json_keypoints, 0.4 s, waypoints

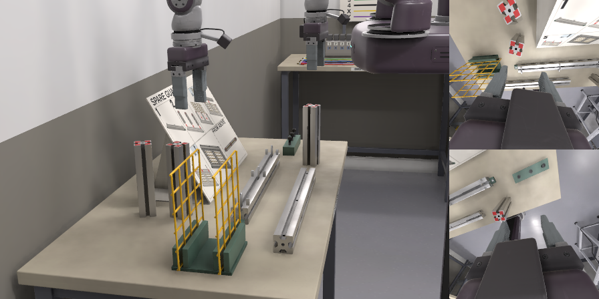R 268 -333 284, 0 -1 -100, -19 -98 1, 68. L 498 179 275, -1 0 -100, -27 -96 1, 68. Base. Camera 99 1432 537, 24 -93 -28, -97 -24 -3
{"right": {"points": [269.0, -332.0, 403.8, 276.7, -289.6, 283.5, 260.2, -376.0, 284.1]}, "left": {"points": [499.5, 179.9, 395.0, 486.3, 136.9, 275.4, 509.8, 221.7, 274.7]}, "base": [0.0, 0.0, 0.000]}

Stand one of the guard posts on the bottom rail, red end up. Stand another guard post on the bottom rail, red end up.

{"right": {"points": [269.7, -243.5, 349.7, 282.7, -201.1, 229.8, 257.3, -285.3, 229.6]}, "left": {"points": [530.3, 202.1, 334.4, 514.5, 160.5, 214.6, 545.6, 242.8, 214.2]}}
